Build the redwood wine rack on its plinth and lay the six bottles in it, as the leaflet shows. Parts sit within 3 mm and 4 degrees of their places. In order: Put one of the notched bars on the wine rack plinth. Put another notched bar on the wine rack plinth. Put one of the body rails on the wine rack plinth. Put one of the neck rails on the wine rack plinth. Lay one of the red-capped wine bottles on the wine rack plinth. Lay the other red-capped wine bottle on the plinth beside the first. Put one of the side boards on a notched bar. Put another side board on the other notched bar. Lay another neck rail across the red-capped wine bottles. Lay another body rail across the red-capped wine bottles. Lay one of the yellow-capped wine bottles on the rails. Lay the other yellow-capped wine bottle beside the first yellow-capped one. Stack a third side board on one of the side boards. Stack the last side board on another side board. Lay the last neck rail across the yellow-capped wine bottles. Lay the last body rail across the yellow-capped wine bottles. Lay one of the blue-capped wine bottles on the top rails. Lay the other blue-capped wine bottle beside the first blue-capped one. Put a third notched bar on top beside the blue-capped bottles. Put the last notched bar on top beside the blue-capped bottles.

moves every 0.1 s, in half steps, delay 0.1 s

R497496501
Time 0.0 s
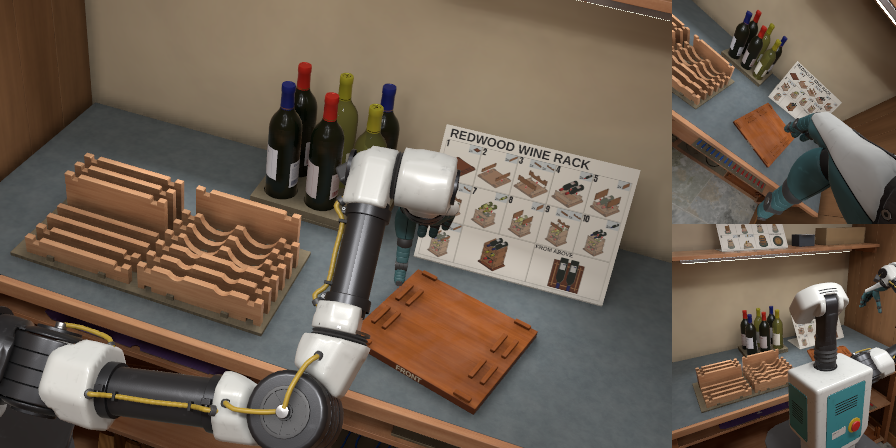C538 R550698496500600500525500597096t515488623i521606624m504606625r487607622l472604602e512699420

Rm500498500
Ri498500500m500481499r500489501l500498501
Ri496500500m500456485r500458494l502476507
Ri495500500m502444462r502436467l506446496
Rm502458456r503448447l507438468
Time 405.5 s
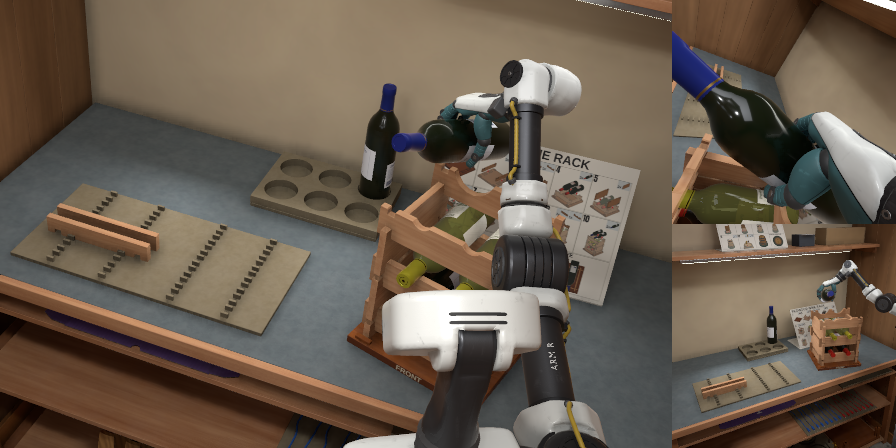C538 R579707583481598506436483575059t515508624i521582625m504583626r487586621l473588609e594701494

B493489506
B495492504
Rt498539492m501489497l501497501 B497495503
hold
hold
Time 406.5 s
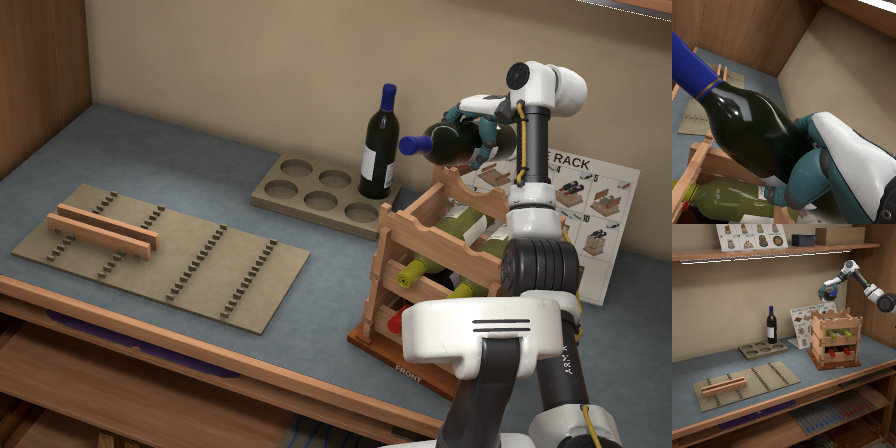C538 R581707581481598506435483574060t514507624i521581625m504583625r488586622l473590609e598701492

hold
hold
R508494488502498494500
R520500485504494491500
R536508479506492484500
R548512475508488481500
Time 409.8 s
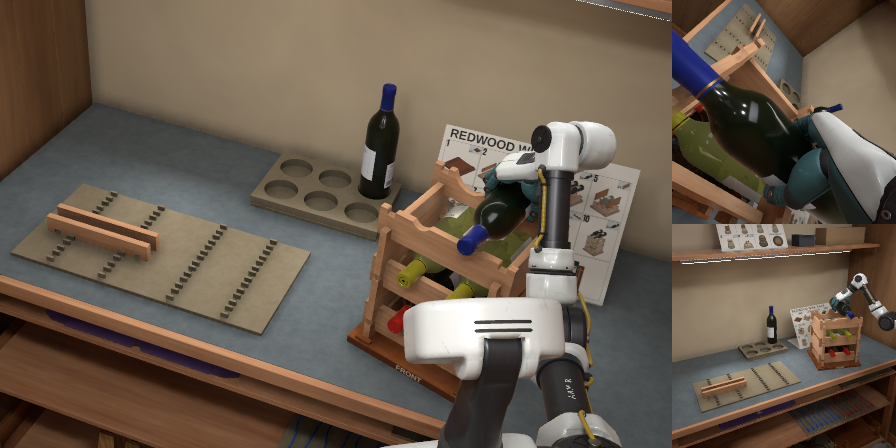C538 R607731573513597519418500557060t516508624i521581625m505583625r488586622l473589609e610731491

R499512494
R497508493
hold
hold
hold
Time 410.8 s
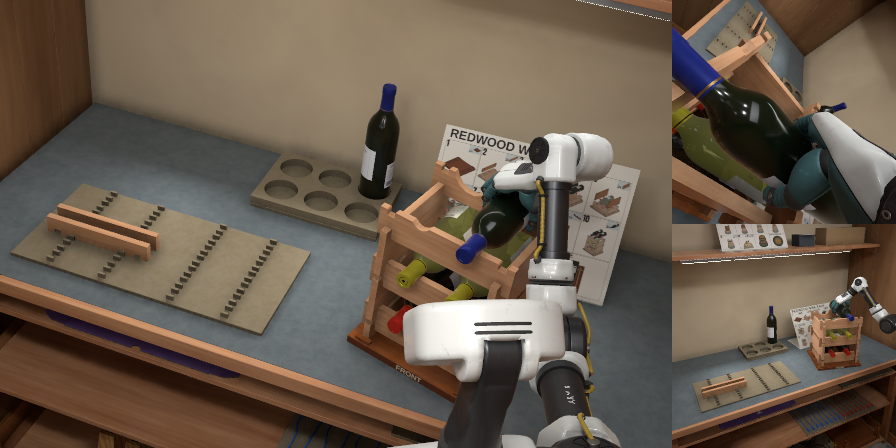C538 R607735573513597520418499557063t515505624i521583625m504584625r488587622l472589609e611735490

Rt500488500i500517500m500515500r500515500l501509496
Rt500487500i500515500m500512500r500509500l500514493
Rt500491500i500509500l499512494
Rt500500501l499505498
Rt500504501l499499501
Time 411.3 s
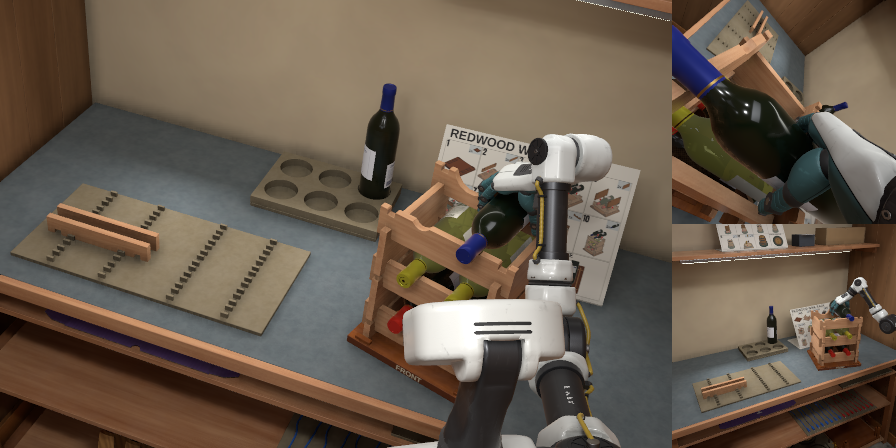C538 R607736573513597519418500557092t515491624i521599625m504598625r488599622l473601604e611735490

hold
Rt500504500
hold
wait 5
R498496499t500499500
hold
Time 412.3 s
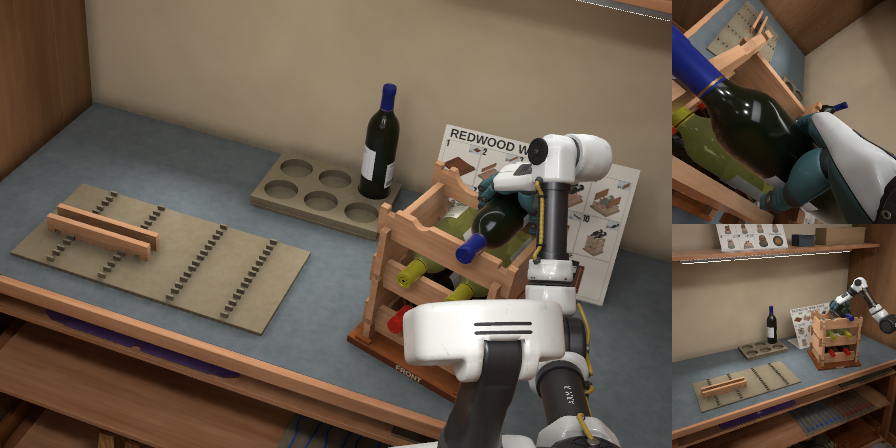C538 R607736573513597519418500557087t515497624i521598626m504598625r488599622l472598606e611735490

hold
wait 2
R499480497
R499462497t500501500
R498438496
R498424496
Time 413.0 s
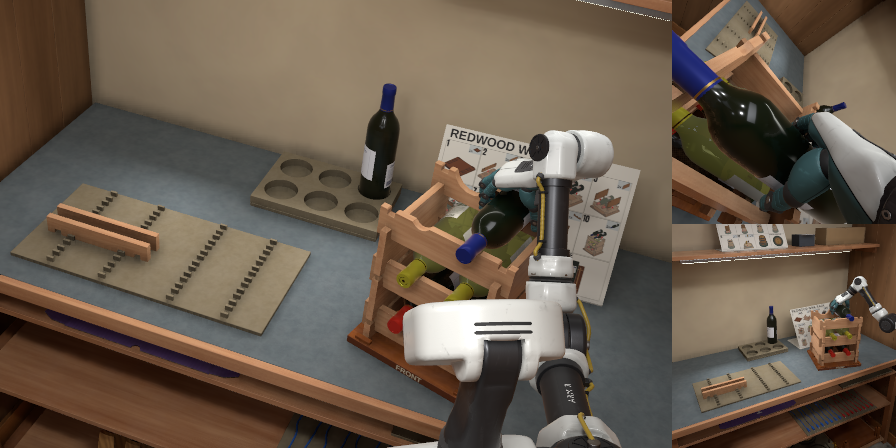C538 R608733573513597519418500557088t515496624i521598626m504598625r488599622l472598606e610733491

R496424495502502501500
R496436495502506504500
R492452494503512509500
R490460493504520515500
R487468491507526522500
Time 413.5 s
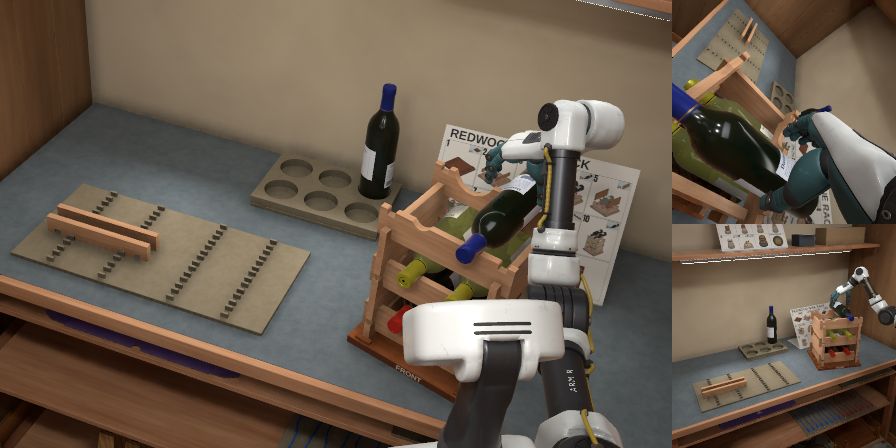C538 R607718573511597520420497560087t515496624i521598626m504598625r488599622l472598606e609722493

R486470488509530523500
R485474487508530524500
R484474484508532524500
R482478481509532526500
R478480476508532524500
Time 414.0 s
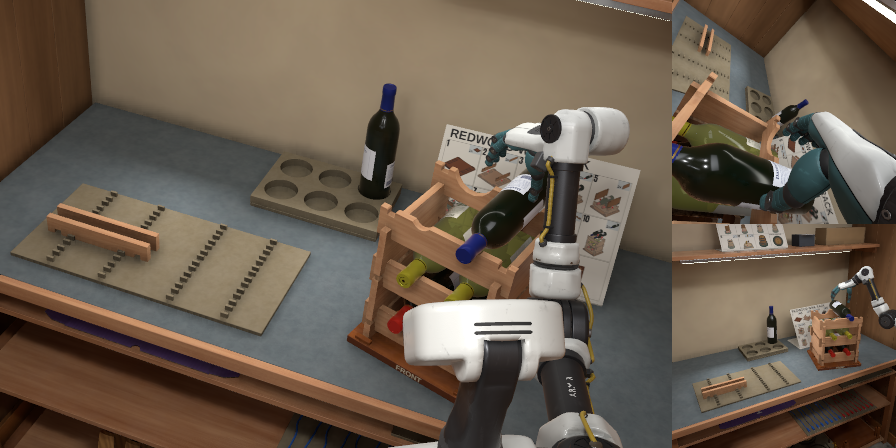C538 R603712571498597524439480576087t515496624i521598626m504598625r488599622l472598606e610729492

R475482469507532526500
R472484462507532526500
R470488455507532526500
R469490453507530526500
R466492450504530527500
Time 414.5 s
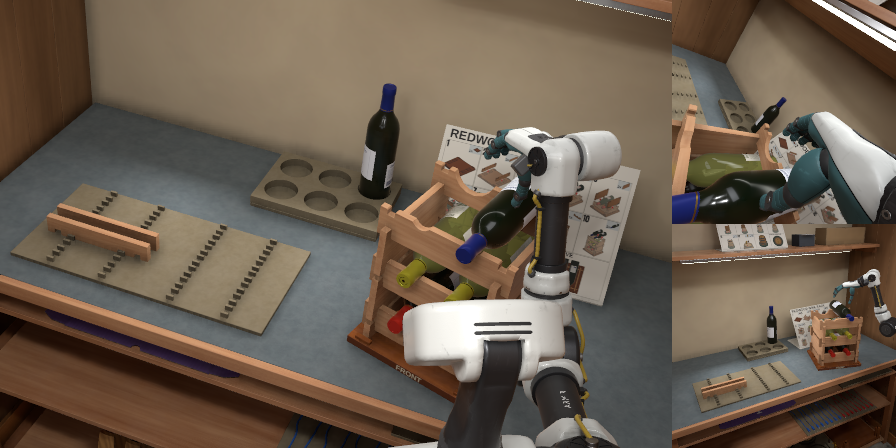C538 R598709564485593533467464587087t515496624i521598626m504598625r488599622l472598606e609740489

R467494452503528524500
R470494455503524521500
R477496463503520517500
R485496476
hold
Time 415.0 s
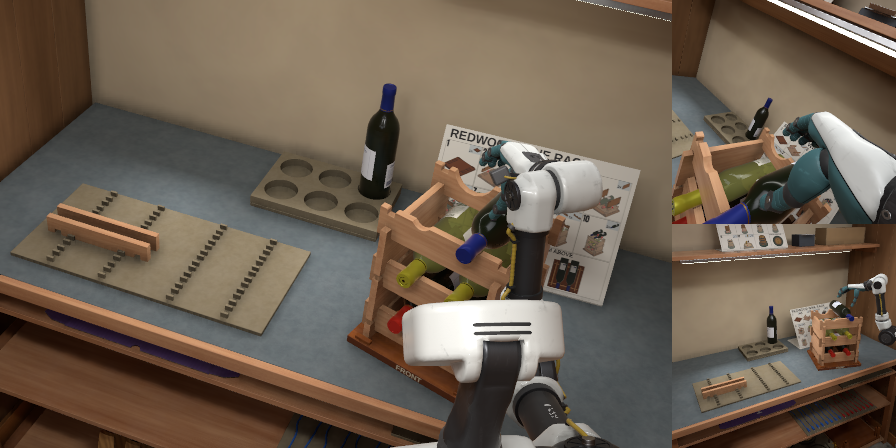C538 R591708554476588540494458590087t515496624i521598626m504598625r488599622l472598606e601749486

hold
hold
R499496497500500500500
R498496496
B501501500
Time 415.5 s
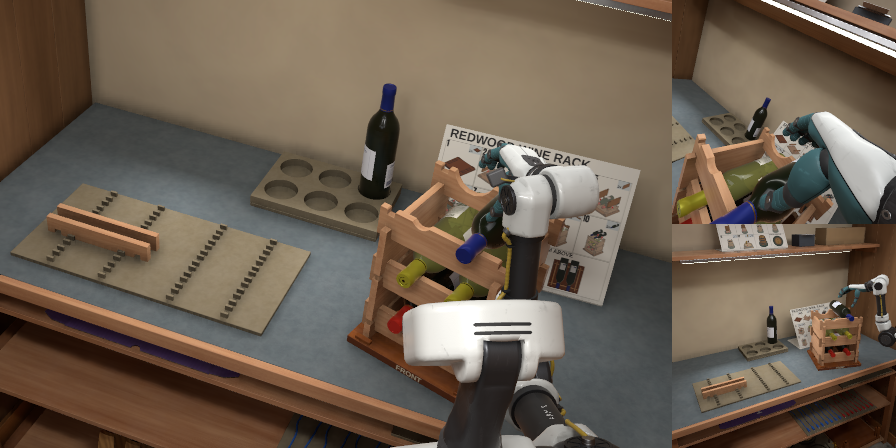C538 R590708553475588541496457590087t515496624i521598626m504598625r488599622l472598606e599750485

B504503500
B508507500
B513511500
B518514499
B523517499
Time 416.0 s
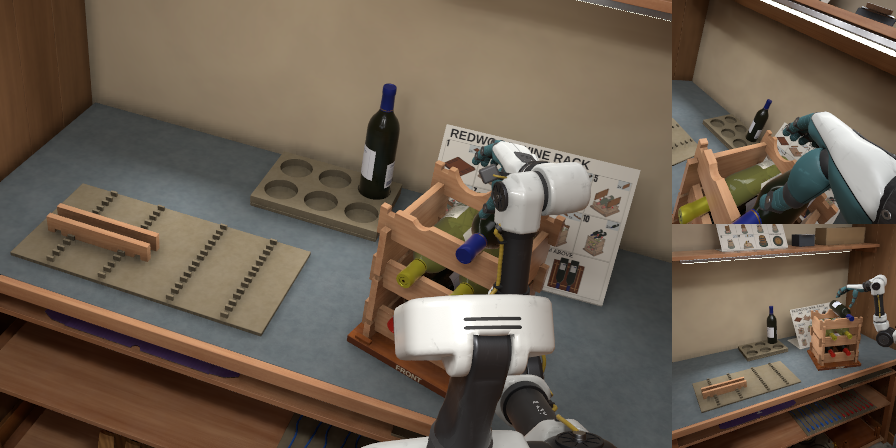C538 R586708556475588541496457590087t515496624i521598626m504598625r488599622l472598606e596750488

B527521499
B530524499
B533527499
B537529499
B541532499
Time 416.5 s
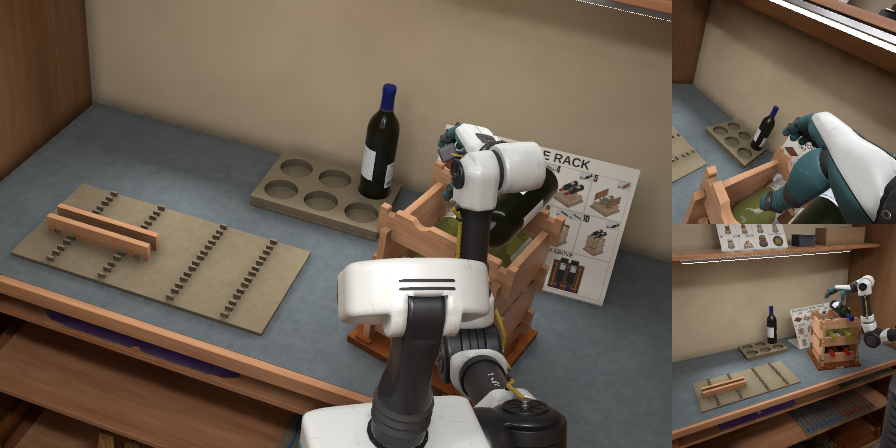C538 R572708568475588541497457590087t515496624i521598626m504598625r488599622l472598606e582750499

B544534499
B545536499
B548538499
B549540499
B550540499
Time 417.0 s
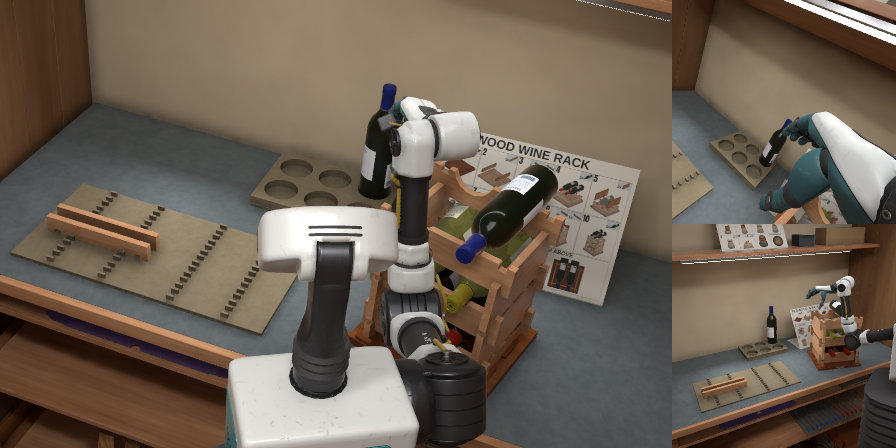C538 R549708587475588541497457590087t515496624i521598626m504598625r488599622l472598606e560750517

B551541498
B552541498
B552541499
B551540499
B551540499
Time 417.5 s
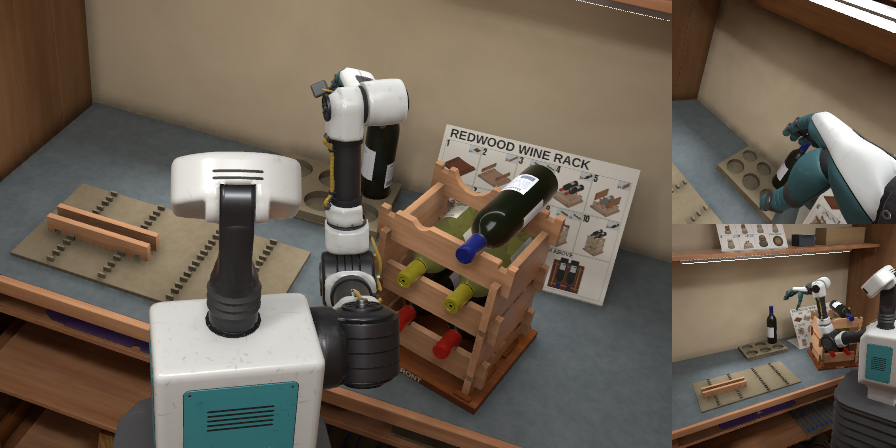C538 R523708609476588541497457590087t515496624i521598626m504598625r488599622l472598606e535750539

B549539498
B547538499
B545536499
B543534499
R499496497 B540531498
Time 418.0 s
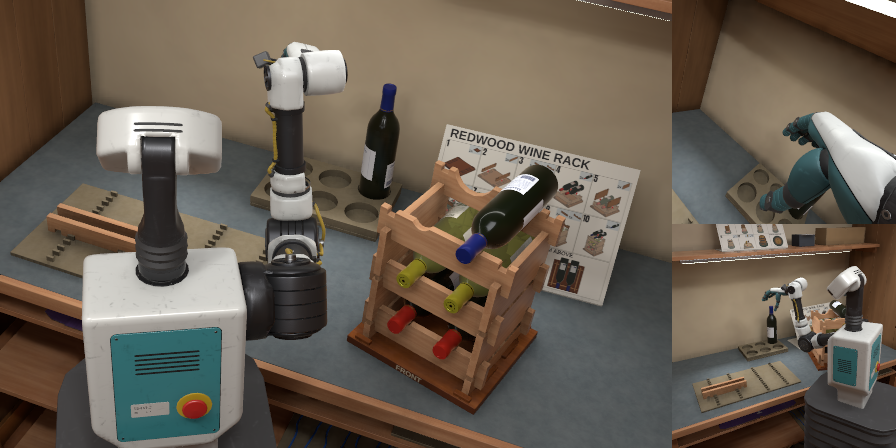C538 R499708629476588541498457590087t515496624i521598626m504598625r488599622l472598606e510750559

B536528499
B534527499
B530524499
B525520499
B521517500
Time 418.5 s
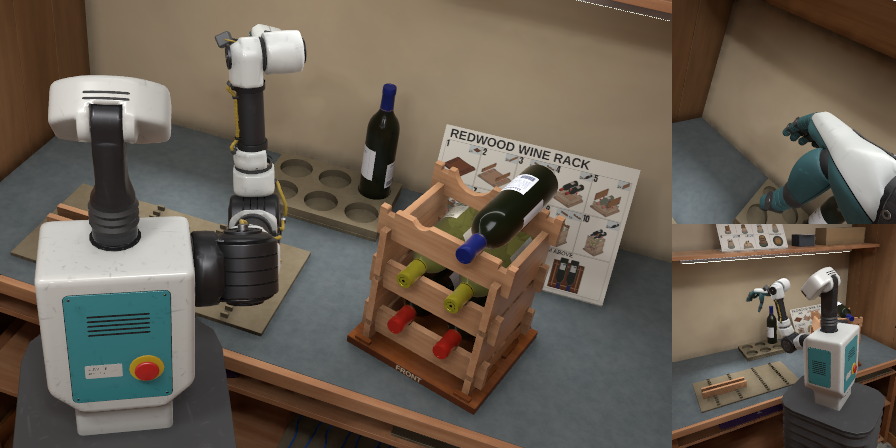C538 R483708644476588541498457590087t515496624i521598626m504598625r488599622l472598606e493750575

B517514500
B513510500
B508506500
hold
hold
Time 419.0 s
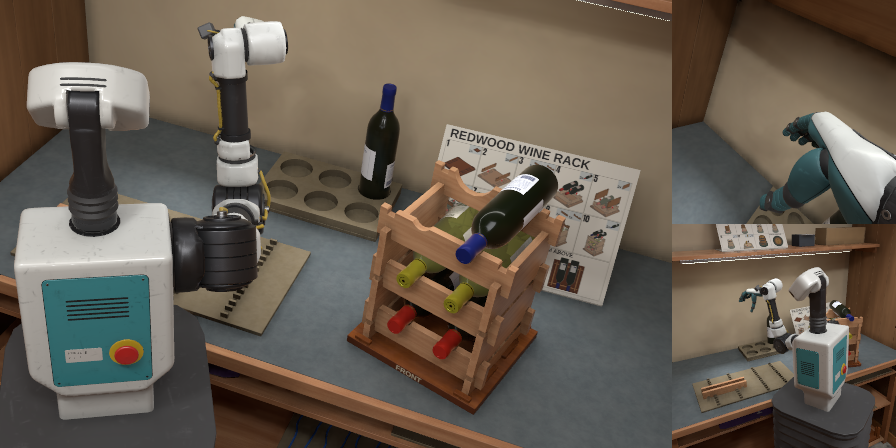C538 R476708650476588541498457590087t515496624i521598626m504598625r488599622l472598606e485750581

hold
R508504498501504503500t500498500i500501500m500501500r500501500l500502499
R517516504503508507500
R537530506505516513500
R554540505508520517500
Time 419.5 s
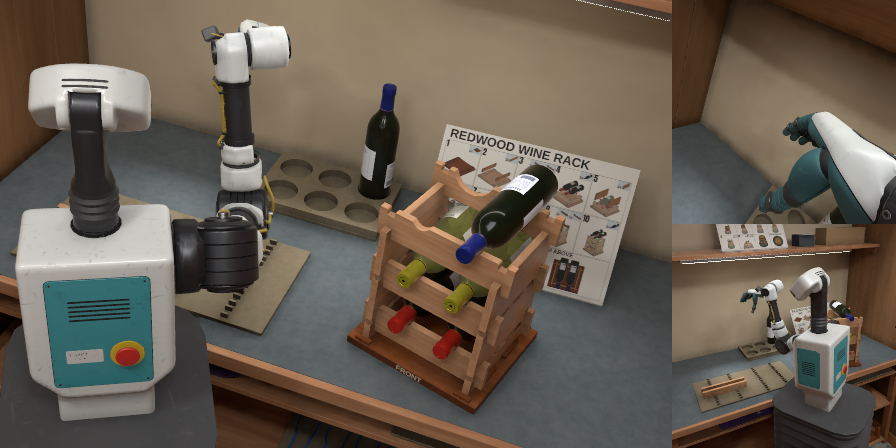C538 R479710650475587543503457590090t515494624i521599626m504599625r488599622l472599605e486752580

R569548505509526523500
R576554505510530524500
R578558506511532527500
R576558505513532528500
R573558506513532528500
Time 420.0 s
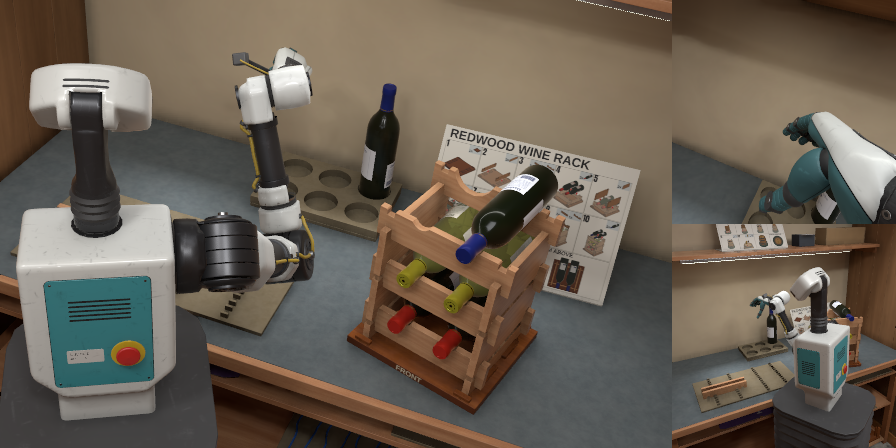C538 R496722653470578555531453583090t515494624i521599626m504599625r488599622l472600605e507765568

R572556505511532527500
R572554505511532527500
R570554504511532527500
R570554504511532527500
R567552504511532527500
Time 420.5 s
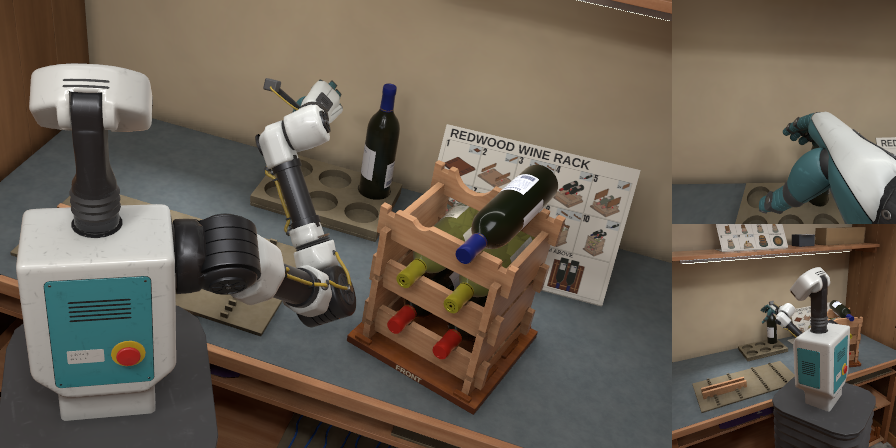C538 R513736655470566569561457567090t515494624i521599626m504599625r488599622l472600605e526771550

R566550506512532525500
R565552507511534527500
R567554509511534527500
R567554511511532527500
R568558514511532527500
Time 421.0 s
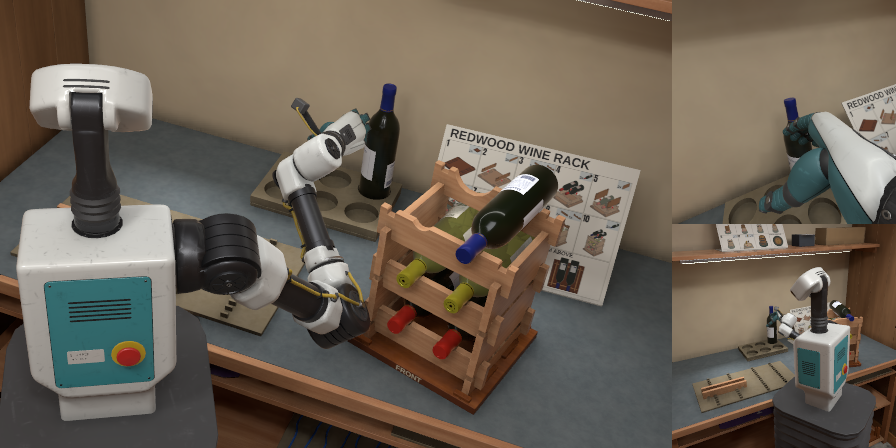C538 R530749657478553582584468544090t515494624i521599626m504599625r488599622l472600605e532773540

R568558517513532528500
R568560521513532528500
R570562525511532527500
R568560529511532527500
R566560530512530525500
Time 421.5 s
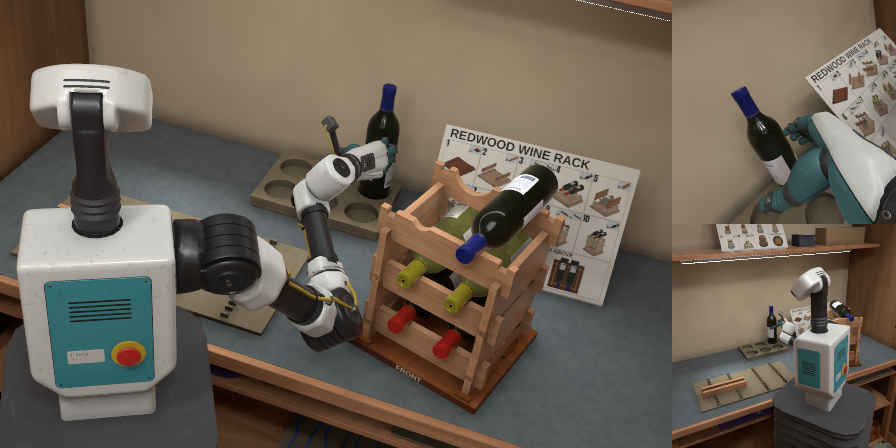C538 R547763663489542590597486518090t515494624i521599626m504599625r488599622l472600605e529776540

R557552526510526521500
R544540520508520517500
R524520511
R508506503
R499498497500502500500
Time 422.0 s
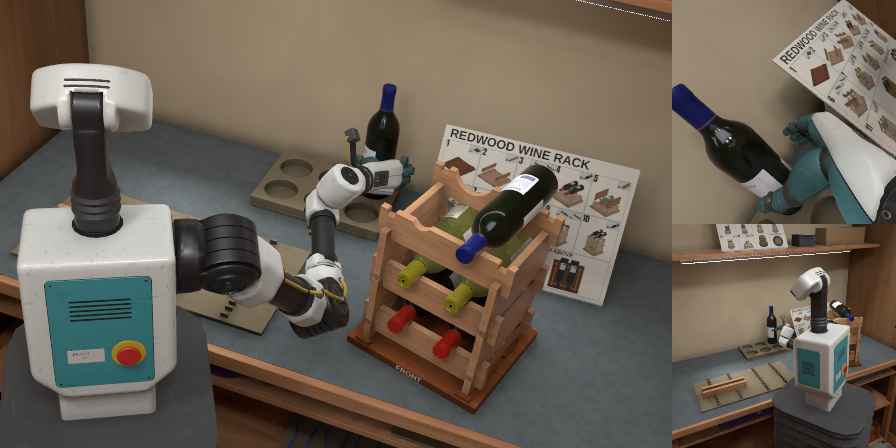C538 R559774669499535594600500501090t515494624i521599626m504599625r488599622l472600605e523776546

hold
hold
R499502516
R499508533499500502500
R500514550
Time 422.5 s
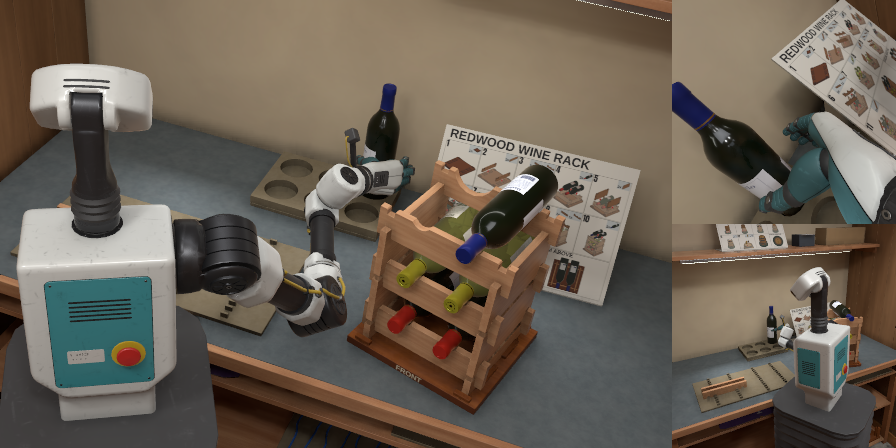C538 R559775671500535594600500501090t515494624i521599626m504599625r488599622l472600605e522775548

R499516555
R498518557
R498516554
R498514549
R498512542
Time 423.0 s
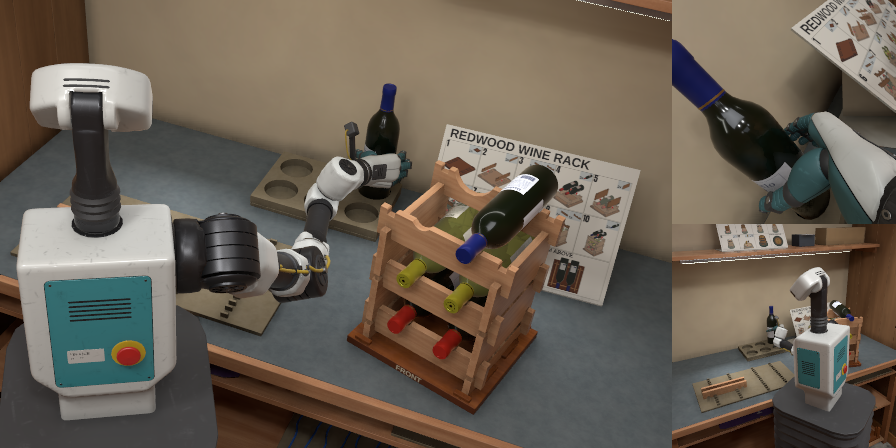C538 R559780684499535593600500501090t515494624i521599626m504599625r488599622l472600605e513769561

R498506525
R497500508
hold
hold
hold
hold
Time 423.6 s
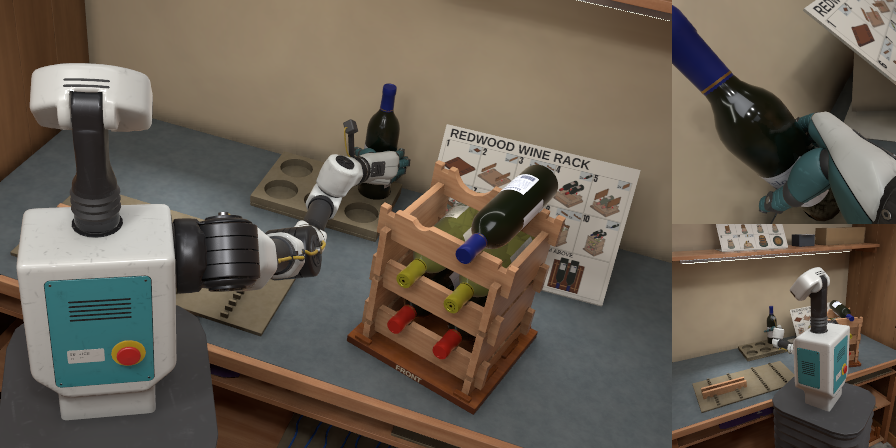C538 R559781689499535593600500501090t515494624i521599626m504599625r488599622l472600605e510763569

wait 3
Rt500506500i500496500m500495500r500496500l500496502
R498494496
Ri500496500m500495500r500496500l500496502
Rt500505500i500496500m500495500r500496500l500496502
Rt500505500i500496500m500495500r499496500l500496502
